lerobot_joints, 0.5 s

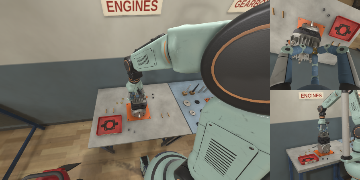R joints -22 10 111 -3 53 -53, 391 155 264, 0 0 -100, 25 97 0, 14, tips 0 -15 132, 13 7 132, -13 7 132. Torso joints 296. Base. Head -8 50. Camera 47 199 744, 64 -9 -77, -14 -99 0
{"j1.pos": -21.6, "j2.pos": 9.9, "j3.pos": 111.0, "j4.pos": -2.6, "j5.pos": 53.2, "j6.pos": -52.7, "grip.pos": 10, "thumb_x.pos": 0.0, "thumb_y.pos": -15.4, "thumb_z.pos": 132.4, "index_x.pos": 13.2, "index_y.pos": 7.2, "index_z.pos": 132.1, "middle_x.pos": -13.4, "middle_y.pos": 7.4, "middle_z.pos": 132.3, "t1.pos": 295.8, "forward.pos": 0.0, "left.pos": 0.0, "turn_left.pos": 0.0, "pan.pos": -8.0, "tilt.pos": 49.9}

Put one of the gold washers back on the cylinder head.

{"j1.pos": -21.6, "j2.pos": 10.9, "j3.pos": 111.9, "j4.pos": -2.7, "j5.pos": 51.4, "j6.pos": -52.6, "grip.pos": 0, "thumb_x.pos": 0.0, "thumb_y.pos": -8.4, "thumb_z.pos": 127.4, "index_x.pos": 3.2, "index_y.pos": 1.6, "index_z.pos": 125.1, "middle_x.pos": -3.3, "middle_y.pos": 0.8, "middle_z.pos": 125.2, "t1.pos": 295.8, "forward.pos": 0.1, "left.pos": -0.1, "turn_left.pos": 0.0, "pan.pos": -8.0, "tilt.pos": 49.9}
